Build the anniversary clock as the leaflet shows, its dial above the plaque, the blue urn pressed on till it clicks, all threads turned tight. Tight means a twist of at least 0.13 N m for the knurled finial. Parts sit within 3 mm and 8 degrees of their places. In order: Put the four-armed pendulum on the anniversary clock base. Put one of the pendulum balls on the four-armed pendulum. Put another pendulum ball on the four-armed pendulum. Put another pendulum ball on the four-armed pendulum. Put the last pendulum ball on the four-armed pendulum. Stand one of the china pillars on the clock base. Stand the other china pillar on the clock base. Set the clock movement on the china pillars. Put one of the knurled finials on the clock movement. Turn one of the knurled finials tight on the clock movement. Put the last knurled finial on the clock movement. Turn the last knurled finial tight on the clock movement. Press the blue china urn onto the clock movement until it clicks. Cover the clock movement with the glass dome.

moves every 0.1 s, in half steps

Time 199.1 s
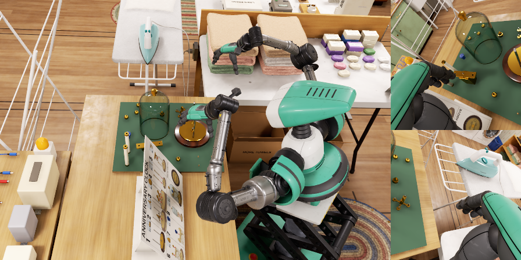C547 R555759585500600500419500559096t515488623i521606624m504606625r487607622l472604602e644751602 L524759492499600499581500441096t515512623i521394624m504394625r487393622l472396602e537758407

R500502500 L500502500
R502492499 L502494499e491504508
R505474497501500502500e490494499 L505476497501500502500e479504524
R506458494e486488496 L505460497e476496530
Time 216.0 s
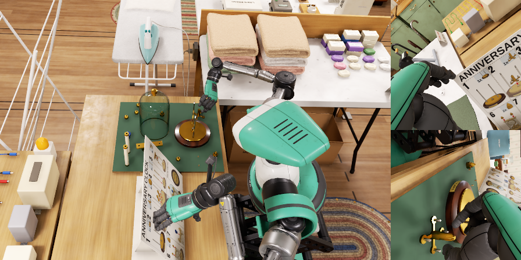C547 R534820582445582482532500405017t515524624i515568626m506544575r490540566l479539560e622772576 L508750391500600499600500504096t515512623i521394624m504394625r487393622l472396602e559760336

R488524497t500505500i500495500
Rt500504500i500494500
Rt500503500i501494500
Rt500503500i501494500
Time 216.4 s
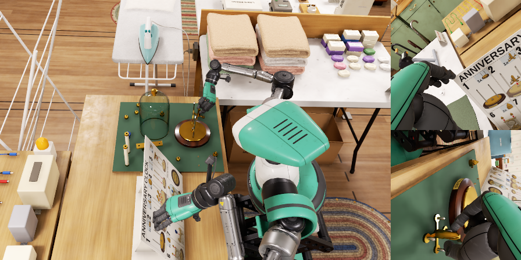C547 R532822581446582482532500405008t515530624i515561626m506544575r490540566l479539560e621772577 L508750391500600499600500504096t515512623i521394624m504394625r487393622l472396602e559760336

Rt500503500i501494500
Rt500504500i501494500
Rt500504500i501494500
Rt499500500i500497499
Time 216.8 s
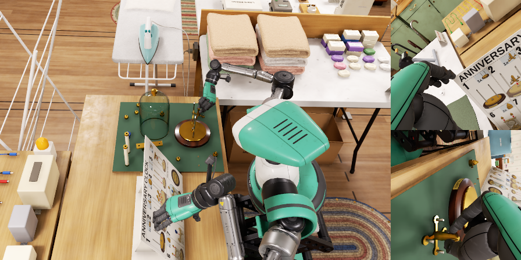C547 R532822581445582482532500405003t515532625i517556627m506544575r490540566l479539560e621772577 L508750391500600499600500504096t515512623i521394624m504394625r487393622l472396602e559760336

R499504502t500504498i500493497m500500498r500500499l500500499
R499504502t501506498i501493497m500500497r500500497l501500497
Rt501509498i501493498
Rm500500497r500500497
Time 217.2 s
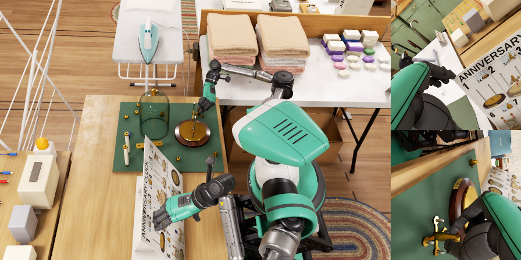C547 R532822581446582482532500405002t515533624i516555626m506544572r490540563l479539557e621772577 L508750391500600499600500504096t515512623i521394624m504394625r487393622l472396602e559760336

Ri501493498m500500497r500500497l500500497
R502498501i501492497m500500497
R502478501m500500497r500500497
R502454497500502500500m500500497l500501498
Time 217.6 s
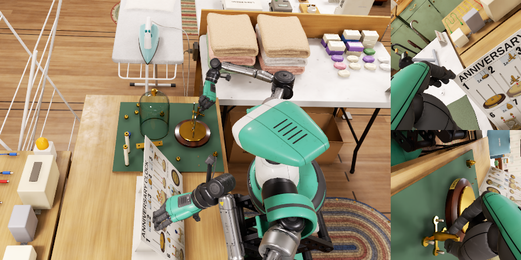C547 R532819581445582482532500405002t515533624i516555626m506544568r491540560l479539554e621772577 L508750391500600499600500504096t515512623i521394624m504394625r487393622l472396602e559760336

R508440474497508501500m500500497r500501498
R513438448496516502500
R519442424496522502500m500501498r499501499l500501499
R525448408494526501500
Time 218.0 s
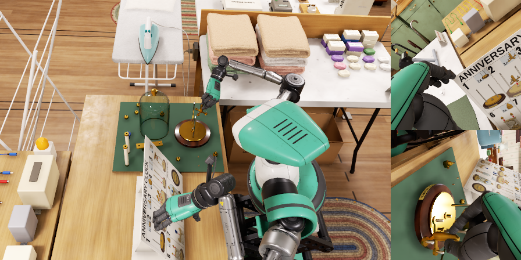C547 R535806568443581488519499402002t515533624i516555626m507544565r490541559l479540553e630771572 L508750391500600499600500504096t515512623i521394624m504394625r487393622l472396602e559760336

R523456403494528501500r499501499l500501499
R517466406494526501500
R501488426496518502500
R481512449496510502500
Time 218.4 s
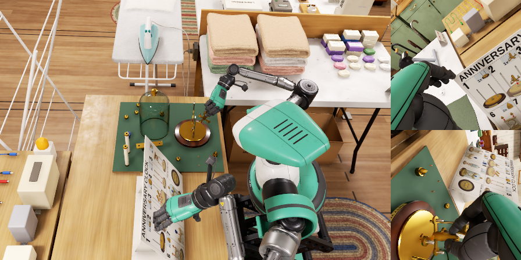C547 R537800550441581496502497400002t515533624i516555626m507545565r490542558l478541552e642770562 L508750390500600499600500504096t515512623i521394624m504394625r487393622l472396602e559760336

R463532473496506502500
R453542491
R453542498
R461536501
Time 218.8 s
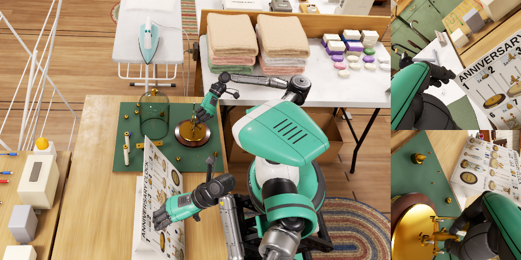C547 R527808548441580496501495400002t515533624i516555626m507545565r490542558l478541552e636770567 L508750391500600499600500504096t515512623i521394624m504394625r487393622l472396602e559760336

R478522500
hold
R502502501
hold
